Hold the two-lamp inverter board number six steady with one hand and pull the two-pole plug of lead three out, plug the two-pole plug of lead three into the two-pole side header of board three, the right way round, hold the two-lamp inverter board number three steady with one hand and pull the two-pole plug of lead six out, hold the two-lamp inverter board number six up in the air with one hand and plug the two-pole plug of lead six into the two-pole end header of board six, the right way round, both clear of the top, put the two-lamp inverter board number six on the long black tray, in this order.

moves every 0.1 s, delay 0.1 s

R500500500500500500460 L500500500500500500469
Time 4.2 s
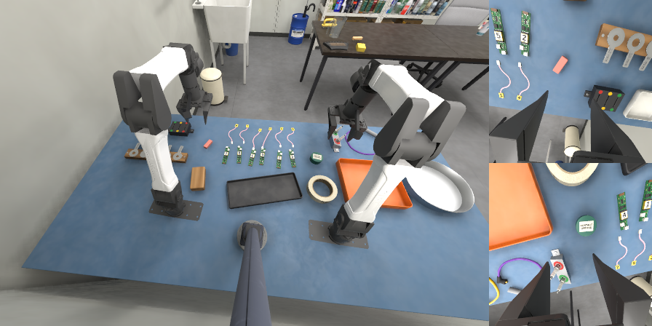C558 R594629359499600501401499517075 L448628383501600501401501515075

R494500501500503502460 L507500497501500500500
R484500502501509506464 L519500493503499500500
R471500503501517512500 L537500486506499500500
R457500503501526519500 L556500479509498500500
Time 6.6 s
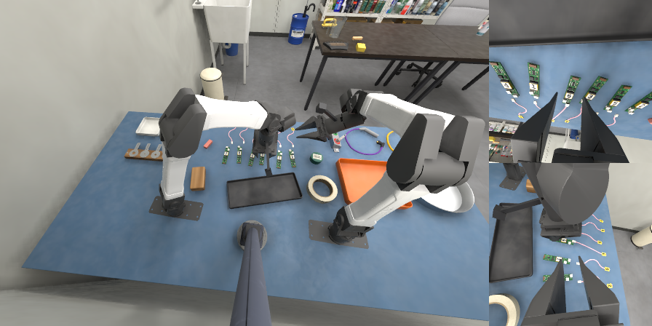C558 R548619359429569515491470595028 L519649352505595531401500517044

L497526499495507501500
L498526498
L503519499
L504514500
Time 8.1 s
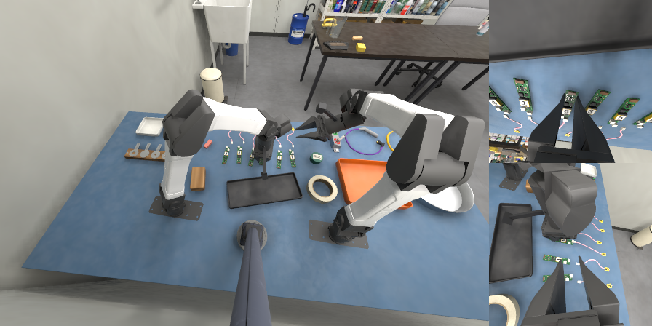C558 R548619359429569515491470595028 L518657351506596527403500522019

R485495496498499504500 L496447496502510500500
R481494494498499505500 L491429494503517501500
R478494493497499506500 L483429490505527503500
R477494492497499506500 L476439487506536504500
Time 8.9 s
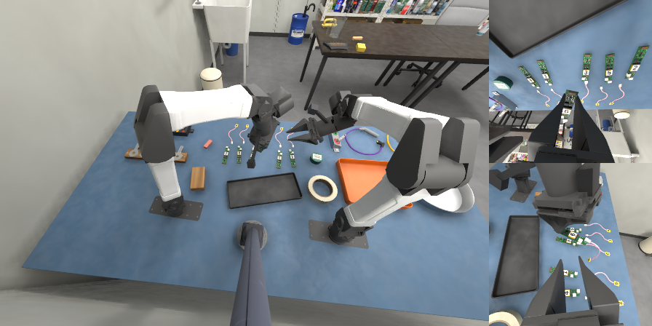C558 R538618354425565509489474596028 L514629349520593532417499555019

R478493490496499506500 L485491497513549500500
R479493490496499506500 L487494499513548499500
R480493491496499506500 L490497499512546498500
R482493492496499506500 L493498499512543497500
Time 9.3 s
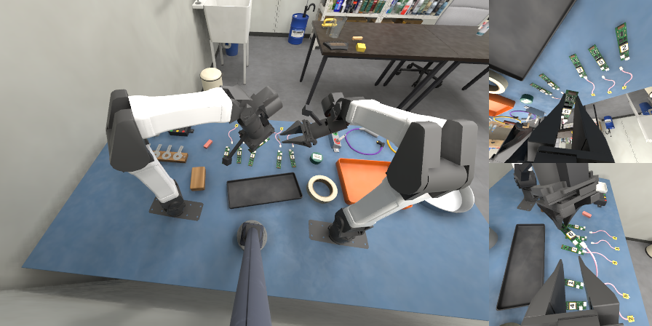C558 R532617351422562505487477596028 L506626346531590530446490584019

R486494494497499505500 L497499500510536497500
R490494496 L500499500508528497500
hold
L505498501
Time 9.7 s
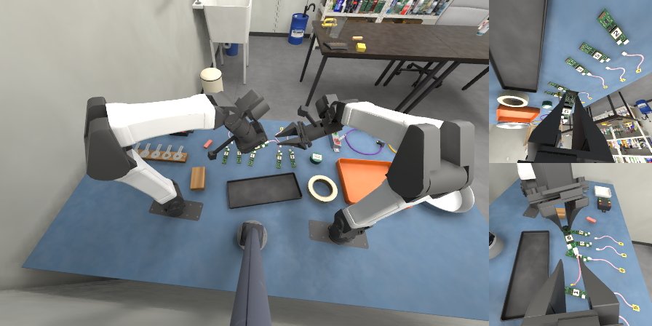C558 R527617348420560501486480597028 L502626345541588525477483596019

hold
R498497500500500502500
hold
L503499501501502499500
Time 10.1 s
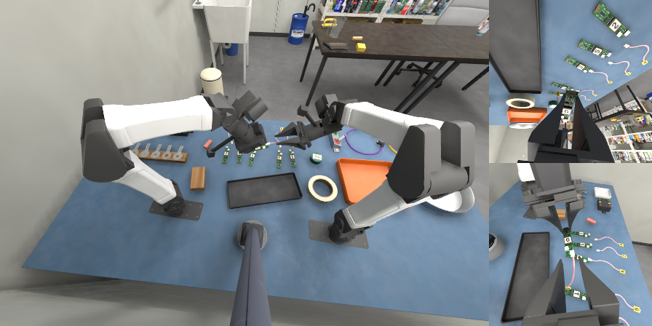C558 R527616348420559501487480597028 L503626346544587524485481597019

hold
hold
hold
hold
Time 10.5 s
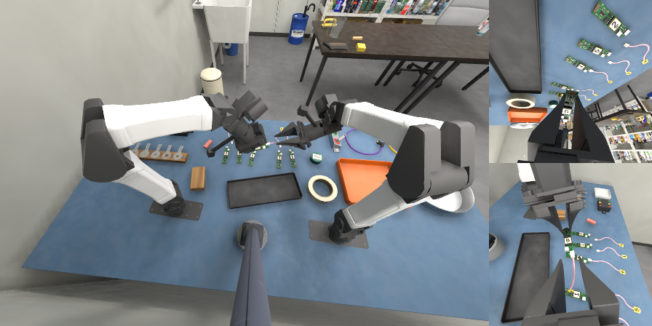C558 R527616348419559501487480597028 L503626346544587524485481597019

hold
hold
hold
hold
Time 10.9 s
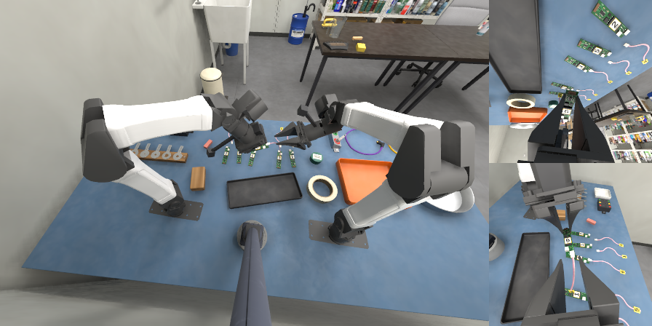C558 R527616348419559501487480597028 L503626346544587524485481597019

R498503500499499499500
R497508500498498497500
R495514502497496496500
R493518503497496495500
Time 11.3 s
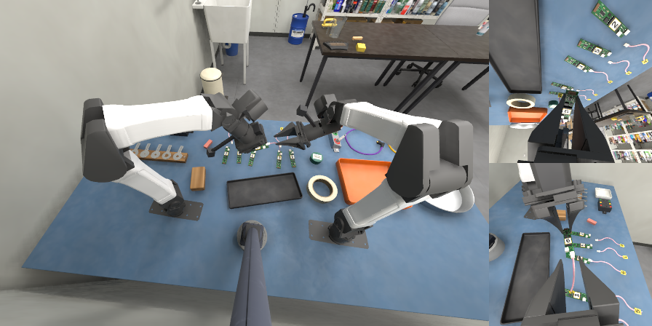C558 R526617348419559500486481597028 L503626346544587524485481597019

R492519504497497495500
R492517504498498496500
R494514504
R495511505499500498500
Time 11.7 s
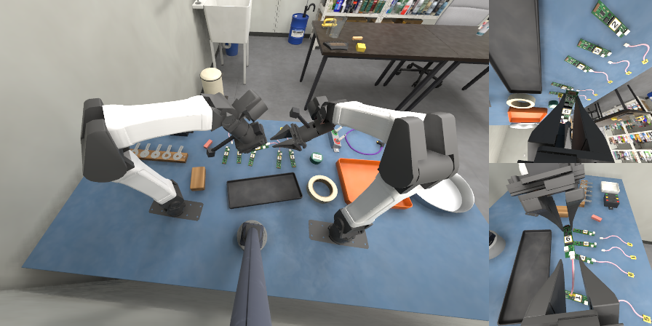C558 R523622349422562495481485597028 L503626346544587524485481597019

hold
hold
hold
hold
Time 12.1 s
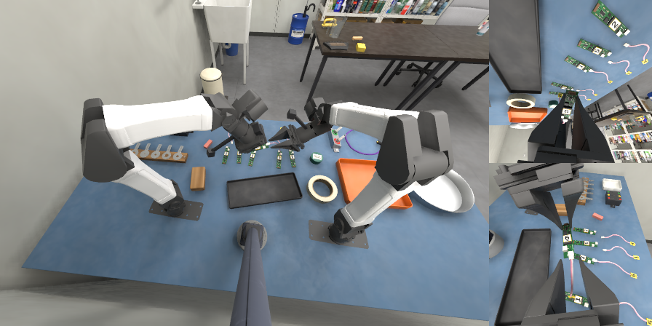C558 R523624349422562494481486597028 L503626346544587524485481597019

R500502502501501499472
hold
hold
hold
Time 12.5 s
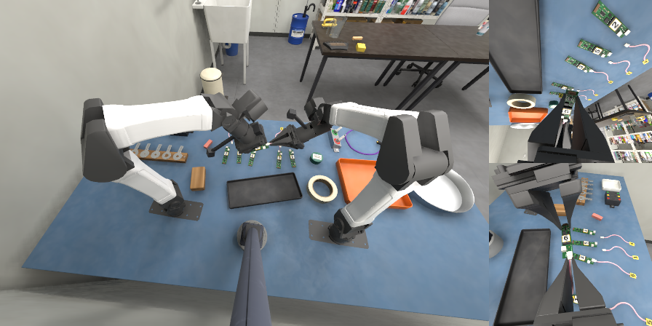C558 R522624349422562494481485597007 L503626345544587524486481597019

hold
hold
hold
hold
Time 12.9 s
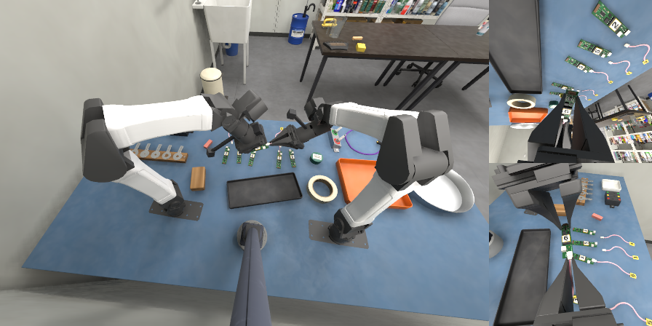C558 R522624349422562494481485597007 L503626345544587524486481597019

hold
R503502503501501498500 L489504497499500505500
R507501506501502496500 L477509493496499511500
R515496508503503492500 L473511491496499512500
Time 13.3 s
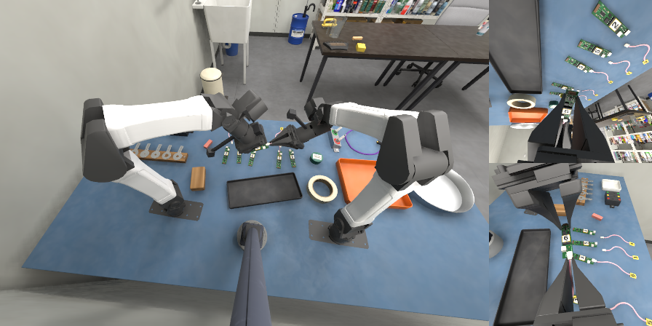C558 R523624350422562495482485597007 L503626345544587524486481597019

R524490511505504488500 L472511490495499513500
R533484512506505484500 L471512489
R537480512507505482500
R534482506505504482500
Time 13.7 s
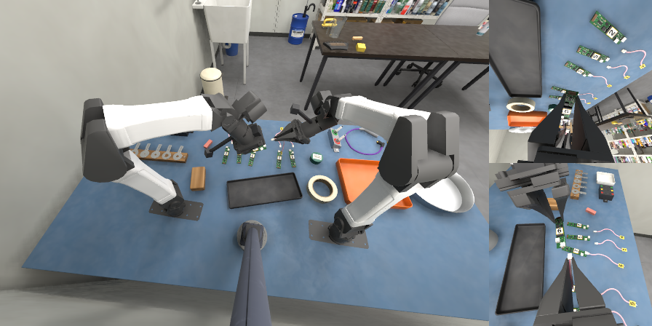C558 R529619354427569502485481597007 L499628344538590522486482597019

R530487501502503482500
R523494497500502486500
R515499495
hold
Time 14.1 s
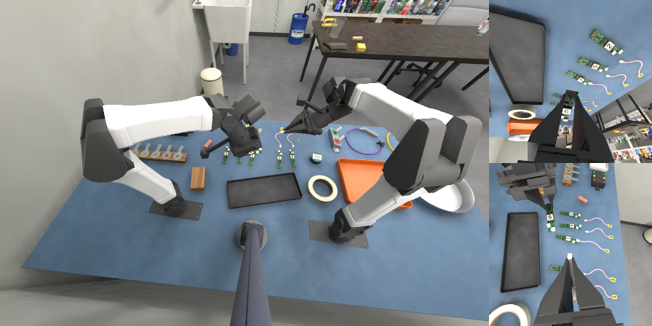C558 R536614356437578508486478597007 L496629343534592520486484598019

hold
hold
hold
hold
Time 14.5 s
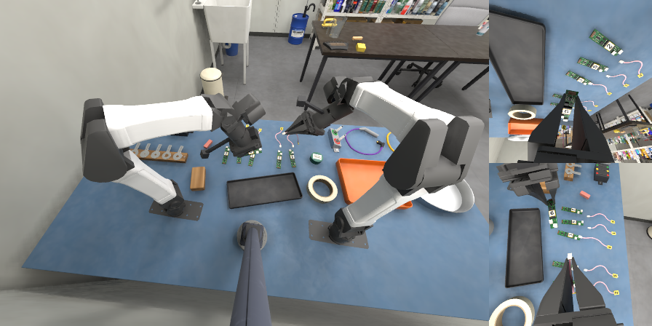C558 R537615355440580507486481597007 L496629343534592520486484598019

hold
hold
hold
hold
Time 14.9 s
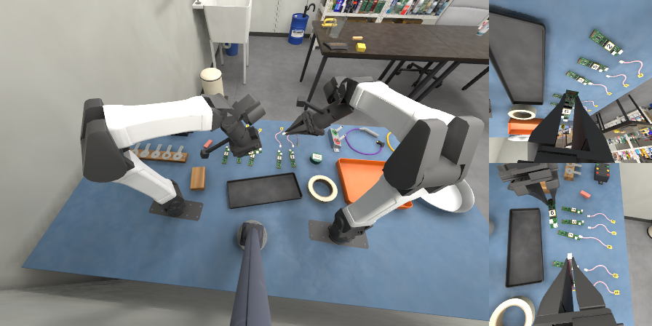C558 R537615355440580507486481597007 L496629343534592520486484598019

hold
hold
R503500500501500499500 L503501507500493500500
R504500501 L509502514499485500500
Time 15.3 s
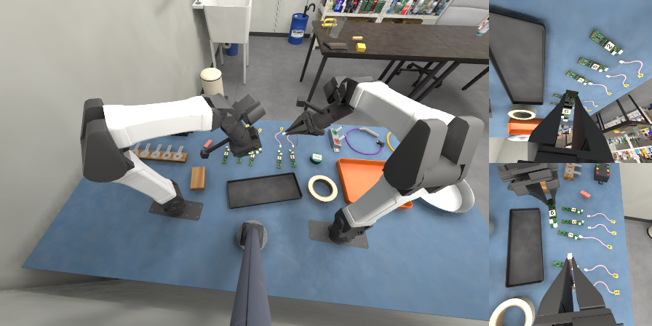C558 R537615355440580507486481597007 L496629343534592520486484598019

R505500502501501499500 L515505522497474500500
R506500502 L520507527496465499500
R506500502501501499500 L522509530495458499500
R506500502501501499500 L524511532495454499500
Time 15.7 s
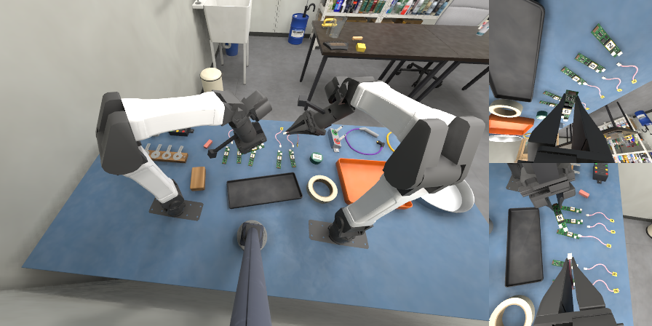C558 R538615356440580508487481597007 L501631349529593523468487594019

R506500502501501499500 L524513533495451499500
R506500502501502499500 L523515532494451499500
R506500502 L521518531494450499500
R507500502 L521520530494450499500
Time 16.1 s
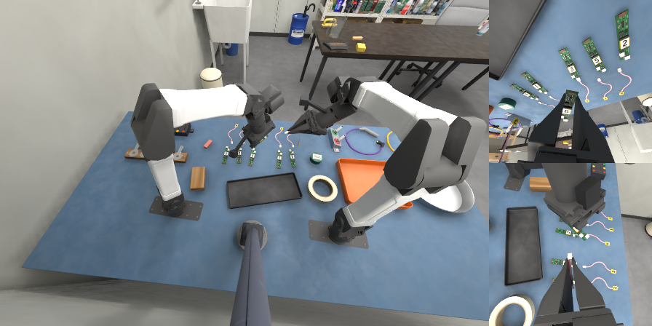C558 R540615356440580509488480597007 L509635359520594529432492573019

R507501503500502499500 L521526529494450499500
R507501503 L521533528494451499500
R506500502 L517542524495457499500
R506500502500501499500 L514548520496465499500
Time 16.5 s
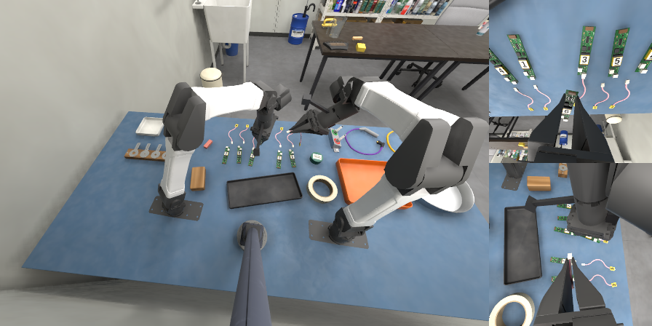C558 R542615357440580510490480598007 L517642368509595529408497539019

R505501501500501499500 L509543513498475499500
R505501501500501499500 L507533509
R504502501500501499500 L507521507
L505514505502495498521
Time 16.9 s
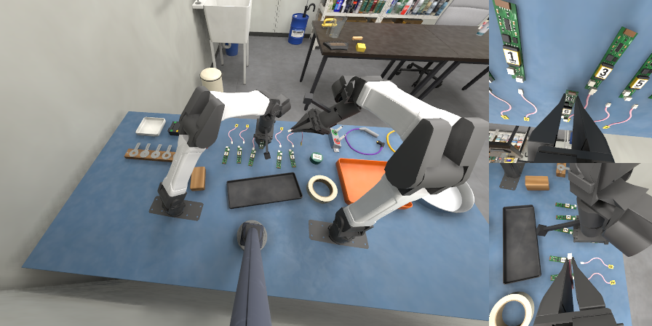C558 R543614358441580511492480598007 L519655371501596527401497516019

R503502500
L503505504
hold
hold
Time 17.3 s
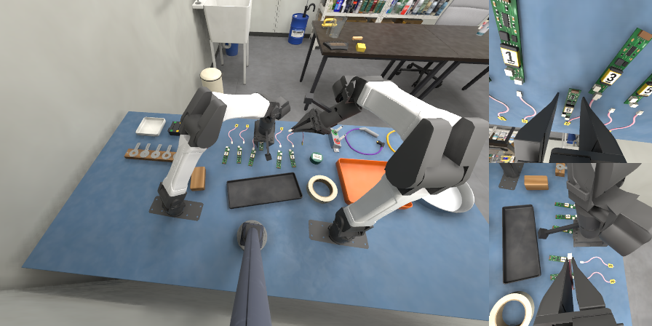C558 R543615358441580511492480598007 L520657372502596528401498514040

hold
hold
hold
L498491496500501500504
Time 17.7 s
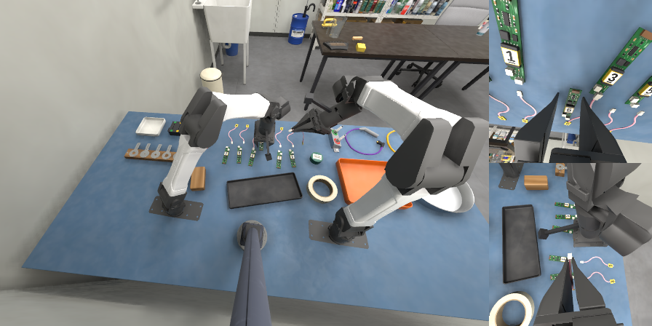C558 R543615358441580511492480598007 L520657372502596528401498514040

L495481488499504500500
L486474475500508499500
L476473463500512499500
L470482454499514499500
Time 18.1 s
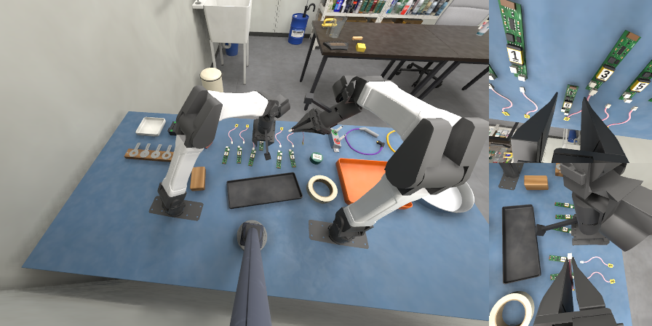C558 R543615358441580511492480598007 L518652369504596528401499517044

L471491456500514498500
L479497467500512497500
L488500478501509497500
L497500490
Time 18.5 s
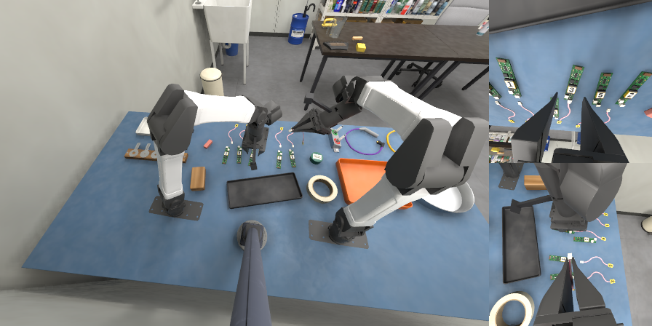C558 R543615358441580511492480598007 L508649355506596526404499528044

hold
hold
hold
L502510501500500498500
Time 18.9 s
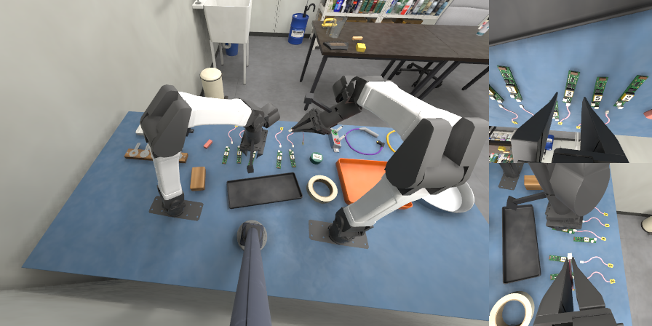C558 R543615358441580511492480598007 L507649354508596527405500531044

L502520501500498497500
L502524501
L504523502500498497500
L507516503
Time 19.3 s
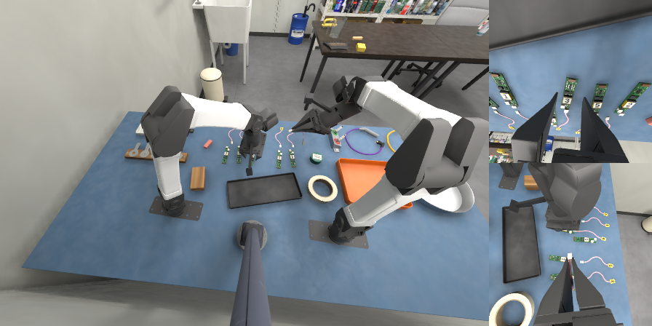C558 R543615358441580511492480598007 L506654353508596526405499530044

L507511504
L506507503
hold
hold
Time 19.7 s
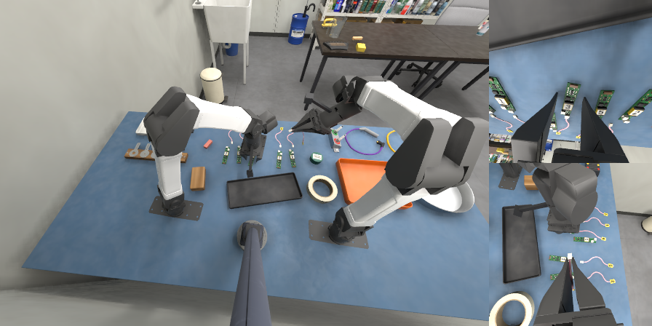C558 R543615358441580511492480598007 L507657354509596527404501529044

L503502501500499498460
L503502501500499498460
L504502501500499498460
L504502500
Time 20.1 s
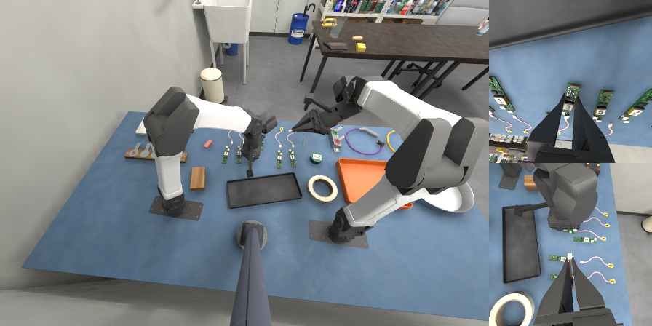C558 R543615358441580511492480598007 L507657354509596527404500529019

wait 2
R497502497500498501500 L503489499
R492503495499496503500 L502475497500499499500
R485504492499495506500 L503454496502498499500
R480505490498494509500 L502438493503496499500
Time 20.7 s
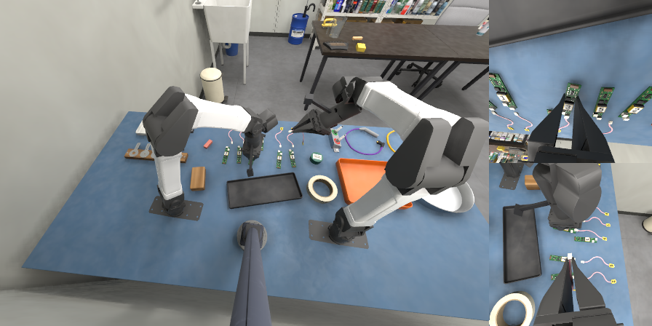C558 R543615357440580510491481598007 L508654354510596528404502530019

R477505489498493511500 L503431486504491499500
R476504489499493513500 L504431479505486499500
R476503489499493513500 L508442469507479497500
R477501489499493514500 L513455463509473494500
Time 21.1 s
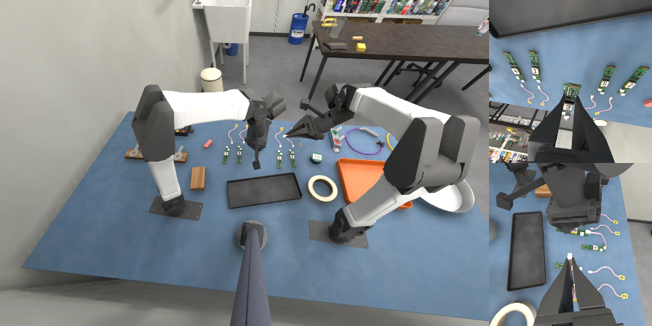C558 R537618353434575503487484598007 L513634352515593534404507526019

R479500490499493513500 L515473463510469493500
R481500491499494513500 L516488468511468492500
R485499493500495511500 L514497478511471493500
R488498495 L509501488510476494500
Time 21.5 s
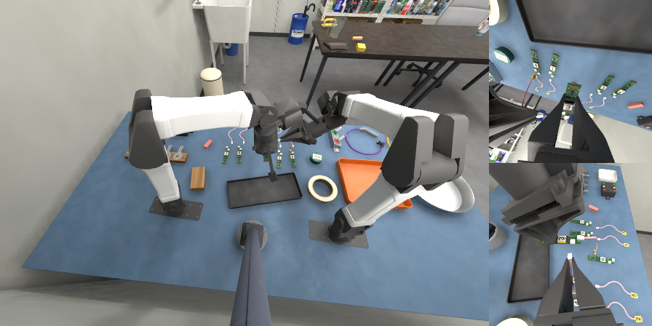C558 R531619350426568497483486597007 L519625339513589544401512506019

R492497498501497506500 L504502497
L500502502505488498500
R497498500501499503500
hold
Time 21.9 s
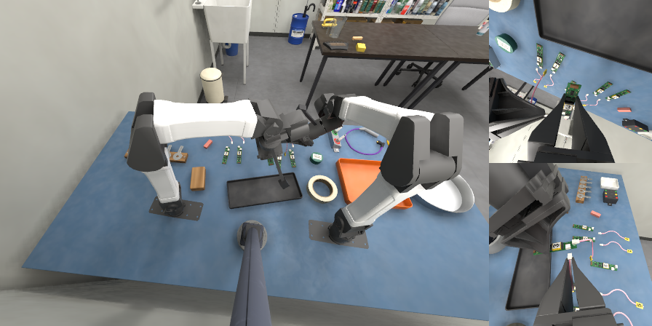C558 R529619349423564495481485597007 L521625336510585551402517492019

hold
hold
hold
hold
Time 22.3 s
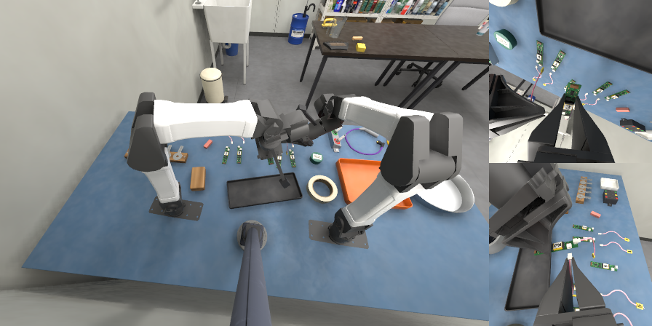C558 R529619349423564495481485597007 L521625337510585552402517490019

hold
hold
hold
hold
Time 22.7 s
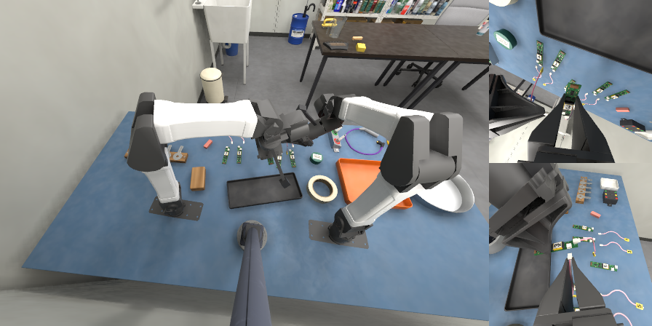C558 R529619349423564495481485597007 L521625337510585552402517490019

hold
R498500500501500500500
R496503501502501499500
R494505500503502499500
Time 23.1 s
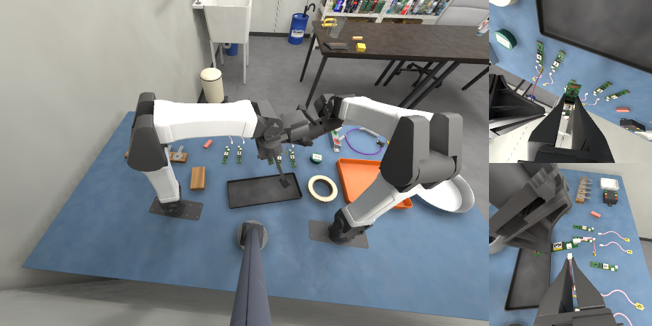C558 R529619349423564495481485597007 L521625337510585552402517490019

R492507501504502499500
R493506502
R494505504504502499500
hold
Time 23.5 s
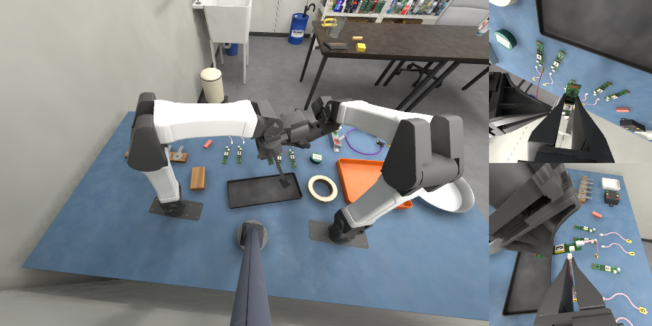C558 R527621347423564496481483597007 L521625337510585552402517490019

hold
hold
hold
hold
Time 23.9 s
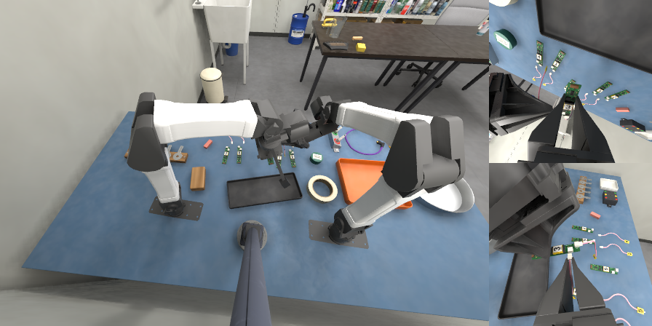C558 R526621348423564498482481597007 L521625337510585552402517490019

hold
hold
hold
hold
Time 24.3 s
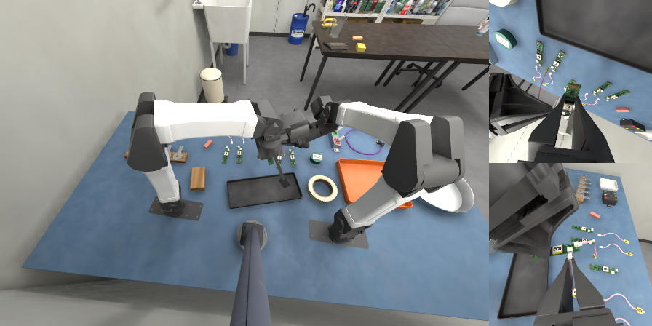C558 R526621348423564498482481597007 L521625337510585552402517490019

R498502501500501498500
R497503501
R495505501
R495507502500502498500
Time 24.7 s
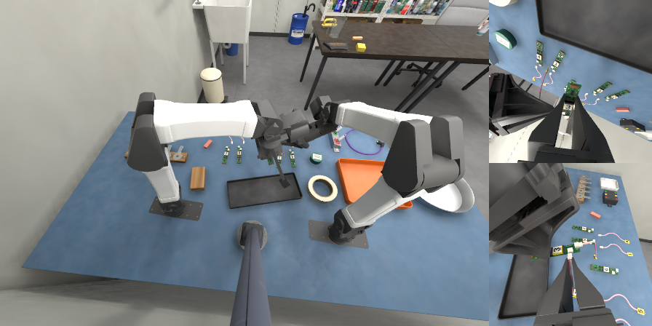C558 R525621348424564498482482597007 L521625337510585552402517490019

R495507503
R496506503 L500501502501499500500
R496505503501501499500 L507499503501499497500
R496503502 L514497504502499494500
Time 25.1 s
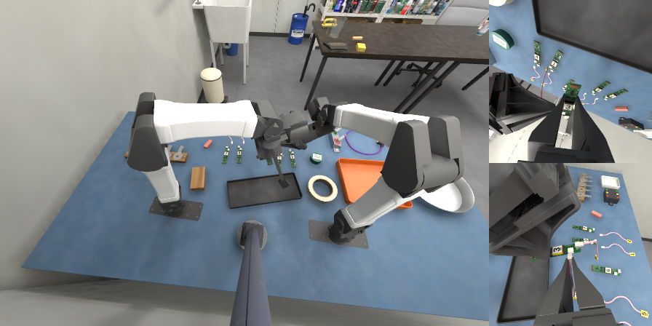C558 R524623348424565498483482597007 L520626337508585552402516490019

R497502501501500500500 L516496504502499493500
hold
R498501501
hold
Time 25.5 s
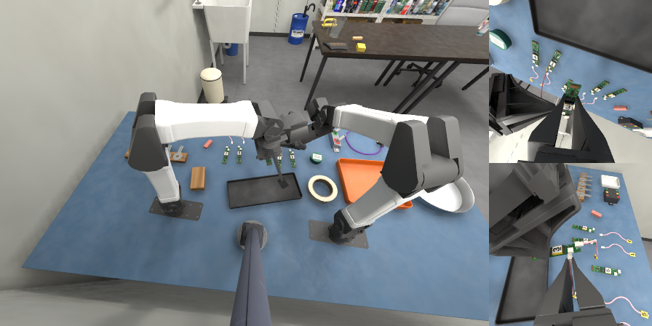C558 R524624348424565498482482597007 L520626337508585552402515490019

hold
hold
hold
R500500503500501500500 L510497503502499495500
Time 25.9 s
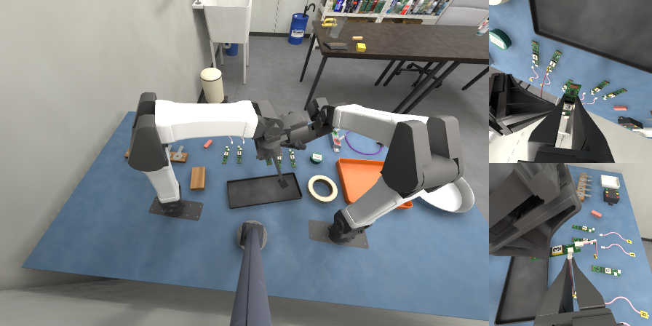C558 R523624348424565499482482597007 L520626337508585552402515490019

R501499504 L505499502501499497500
R500498505 L503499502501499498500
R499498504 L504499502
R497499502 L509497503501499495500
R496499500499500500500 L516494503502499492500
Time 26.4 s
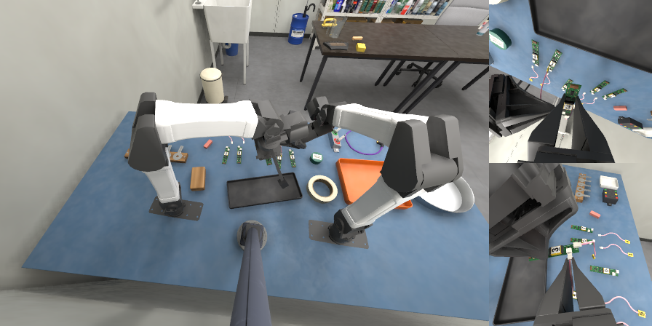C558 R524623349424565499483481597007 L520626337507585552402515490019

L517494503
R497499500
hold
hold
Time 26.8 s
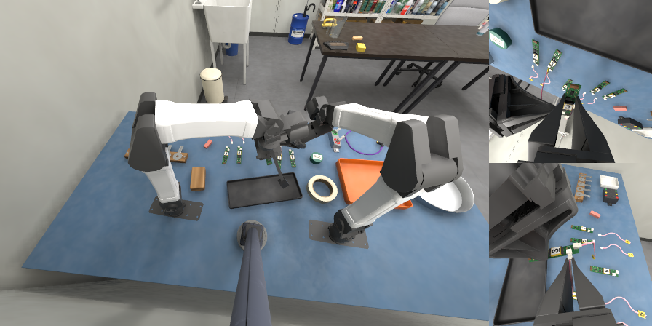C558 R523623349424565499483481597007 L520626337508585552402515489019

hold
R497500498498499503500 L524491505503500489500
R495500497497498505500 L533487506503501484500
R493499496496496506500 L545481508504501479500
R490499494496496506500 L557475509506502473500
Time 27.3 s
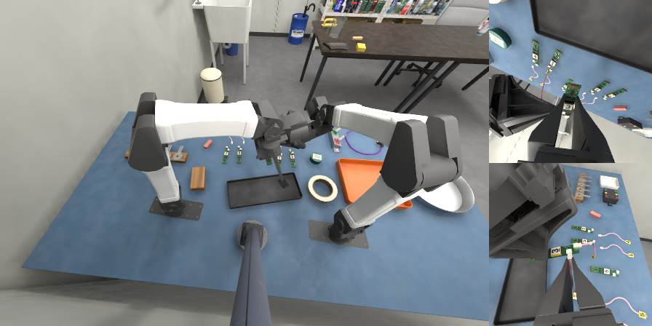C558 R523623349424565498483482597007 L520626337508585552402515489019

R490498494497495505500 L565471510506502469500
R490499494497496504500 L569469510507502467500
R492498495497496501500 L568469511507502467500
R492497495498497500500
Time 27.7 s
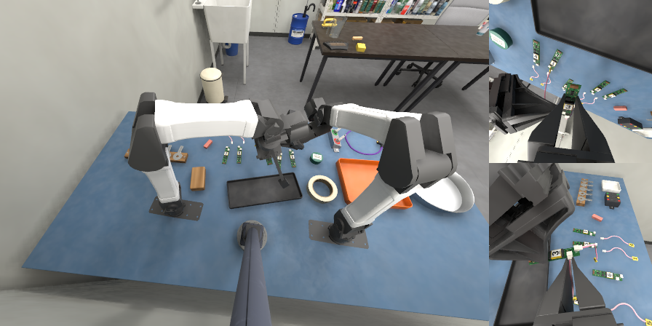C558 R522623348422562495481484597007 L521625336509585552402516489019

R494497495499498501500
R495498494500499503500 L566471511506502469500
R498499496501500503500 L551479509505501475500
R501499499502501502500 L534488508504501484500
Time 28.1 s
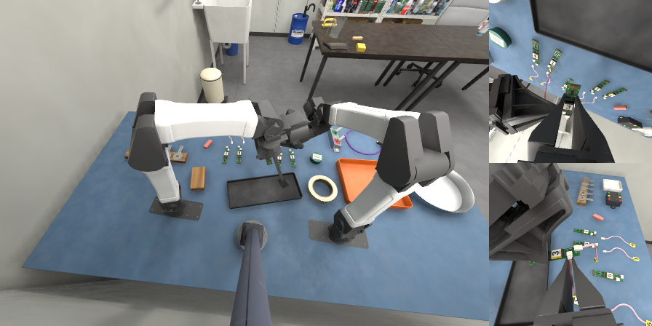C558 R521623348422563494480485597007 L521625336509585552402516489019

R504499503502502502500 L516495506503500492500
R507500505503503501500 L500500505502499500500
R506500505503503501500 L491503503501499504500
R505500505 L486504502500499506500
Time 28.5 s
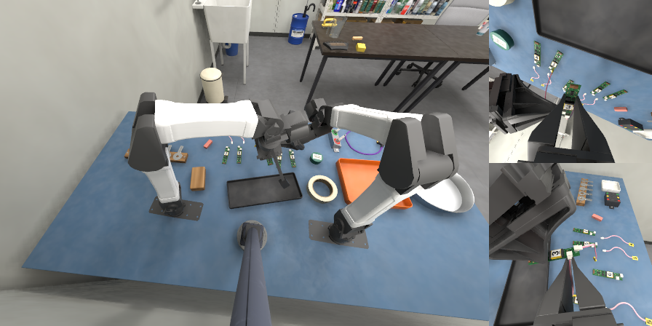C558 R522623348421562496482483597007 L521625336509585552402517490019

R502500503 L491503501501499504500
R500500502 L498501501501499501500
R499500501 L500500501501500500500
R499500501501500499500
